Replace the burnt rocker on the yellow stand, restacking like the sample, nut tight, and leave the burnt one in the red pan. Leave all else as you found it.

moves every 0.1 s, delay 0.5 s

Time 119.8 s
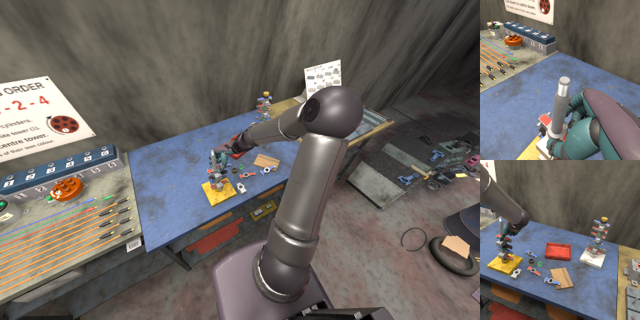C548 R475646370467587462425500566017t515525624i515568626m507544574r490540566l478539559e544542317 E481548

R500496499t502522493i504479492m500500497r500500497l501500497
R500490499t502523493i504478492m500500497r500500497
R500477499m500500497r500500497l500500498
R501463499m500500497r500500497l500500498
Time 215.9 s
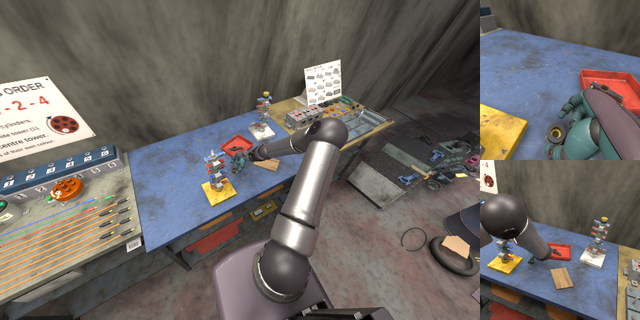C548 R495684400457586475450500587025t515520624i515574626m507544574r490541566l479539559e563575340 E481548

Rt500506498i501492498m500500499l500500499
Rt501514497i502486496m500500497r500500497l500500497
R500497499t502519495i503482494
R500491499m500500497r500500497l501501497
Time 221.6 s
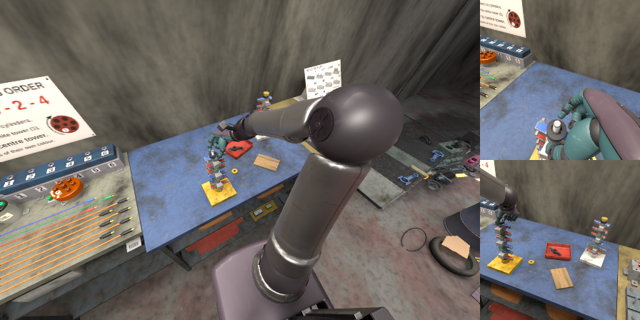C548 R475623370458587472444500583027t515518624i515576625m506543573r490541564l478540559e538530294 E481548

R501491499
R501481499
R500469498
R500464498
R500467498
R501476499
hold
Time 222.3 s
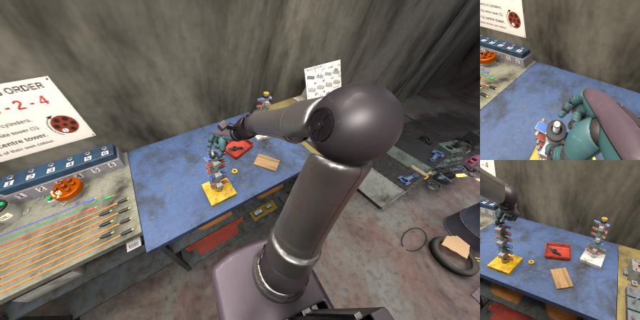C548 R475621370458587473444500583032t515515624i515579625m506544574r490540566l479539559e537530292 E481548

hold
hold
R501499499
hold
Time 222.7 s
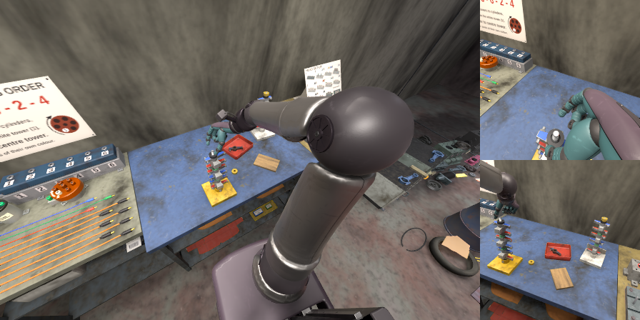C548 R475611370459587473444500583033t515514624i515580625m506544574r490540566l479539559e535528287 E481548

hold
Rt500497501i501504501m500500504
Rt500489501i503513501m499505522
Rt500481500i505517500m499528543
Rt501479498i506520498m500551543
Rt501484498i503513498m501551526
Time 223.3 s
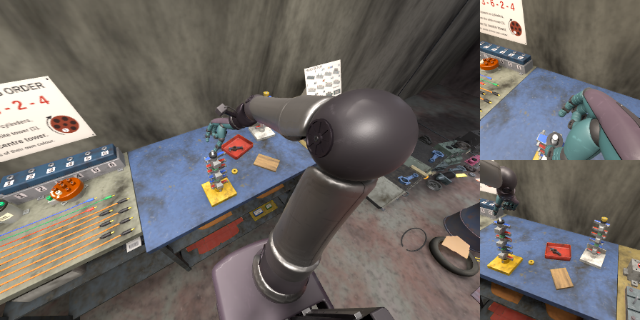C548 R475609370459587473444500583033t515514624i515580625m506544574r490540566l479539559e534528286 E481548

Ri504507498m501536506
Rm501517500
Ri502501500
hold
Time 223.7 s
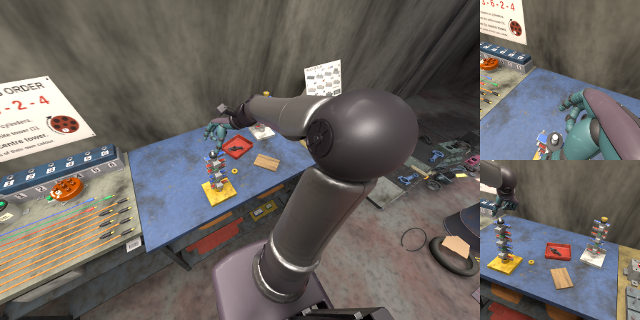C548 R475609370458587473444500583074t515496625i520599626m505570619r490540566l479539559e534528286 E481548

R503499500500499500500t500513501i500493500m500491500
R508500504501497499500t500517502i500488501m500488500
R517502510503494498500t500515501i500488500m500488500
R529506519505490497500t499512500i500490500m500488500
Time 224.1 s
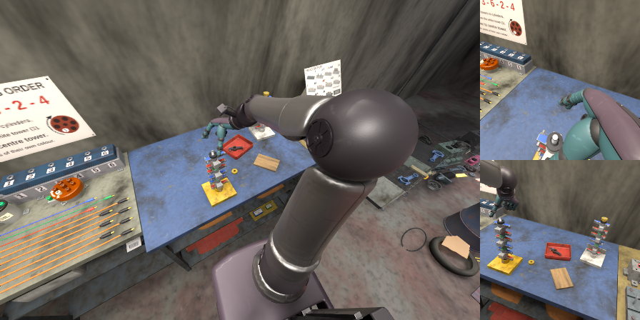C548 R475609370458587473444500583096t515488623i523603625m506606625r490540566l479539559e534528286 E481548

R539510527507486496500t500511500i500490500m500488500
R543517532509483496500t500511500i500489500m500488500
R540526532510481495500t500504500i500491500m500494500
R531537529510480495500t500502500i500496500m500495500
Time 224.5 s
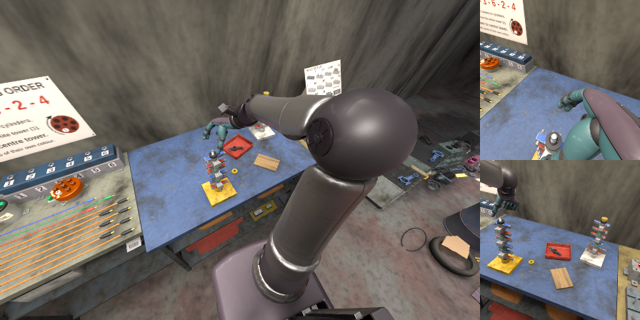C548 R476609371459587472443500582079t516501625i523594626m506596625r490540566l479539559e535528287 E481548

R521546525510480495500t500499500m500499500
R511556522511480495500t500506499i500497499m500496499r500500499l500500499
R504562520511480495500t500500499i500498500m500499500r500500501l500499500
R499566519511480494500t500507499i500496499m500496499r500500499l500500499
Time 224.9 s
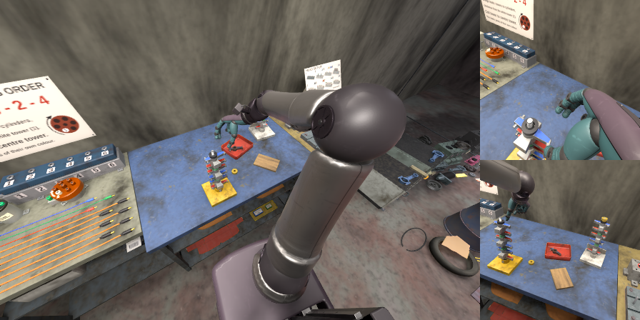C548 R490614381469591474429496570050t515515625i523579626m506581625r490540566l479539559e541532298 E481548

R498568518511480494500t500499500i500501500m500499500r500500501l500500501
R497569518511480494500
R498569517511480495500
R498568516510480495500
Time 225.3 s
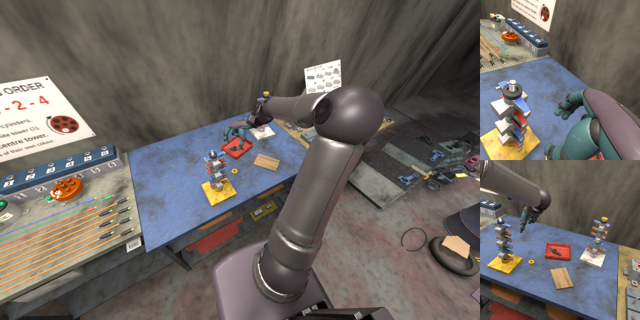C548 R495631389479595479415493552044t515518624i523576625m506578625r490540566l479539559e548541314 E481548

R498566513510480495500
R498564509510481495500
R499558505509483495500
R500547501508487496500
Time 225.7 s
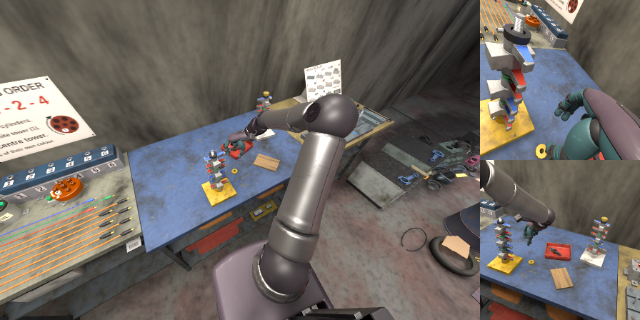C548 R495653395490599486405494530045t515517624i523577625m506577625r490540566l478539560e551553329 E481548

R500533499506491497500
R500518499
hold
hold
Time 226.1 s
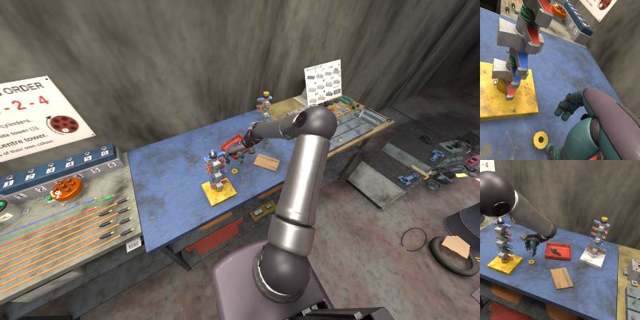C548 R495674400497600495400497509045t515517624i523577625m506577625r490540566l478539560e551567341 E481548

hold
R500502499
R500505498
R501511498
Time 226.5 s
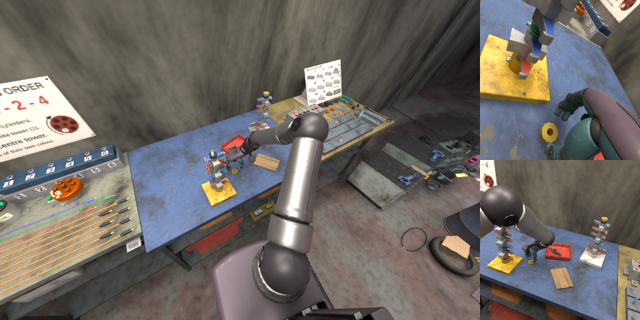C548 R495683400500600500400500501045t515517624i523577625m506577625r490540566l478539560e551572344 E481548

R501515498t500505500i500495500m500496500
R501516499
R500513499i500495500m500496500
R500508499500499500500t500503500i500495500m500496500
Rt500503500i500495500m500496500
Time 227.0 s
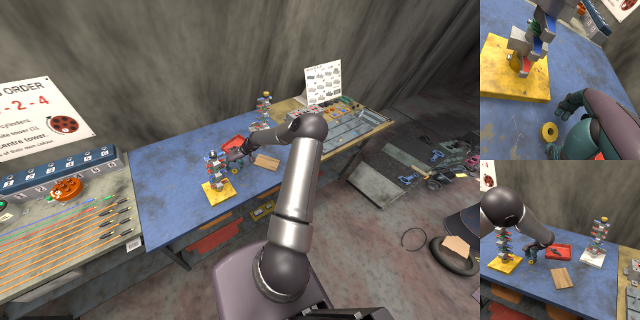C548 R495684400500600500400500501045t515517624i523577625m506577625r490540566l478539560e551573344 E481548

Rt500503500i500495500m500496500
Rt500503500i500495500m500496500
Rt500499500i501500500m500496500
Ri500501500m500496500
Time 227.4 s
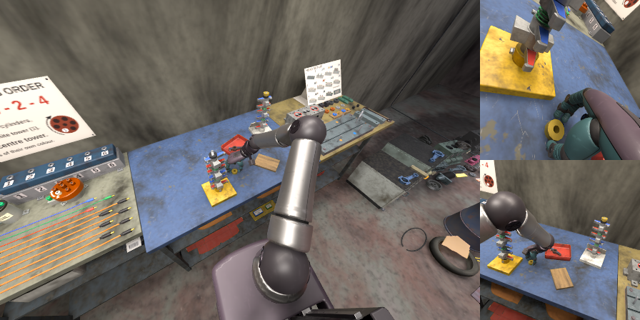C548 R495689400500600500400500501035t515522624i523571625m506572625r490540566l478539560e551577346 E481548

R500497499t500505499i500497499m500499499r500500499
R500492499t501514497i499493498m500497498r500500497l501500498
R500481499i499493498
R500467499t500510498i499494499m500496499r500500497l501500497
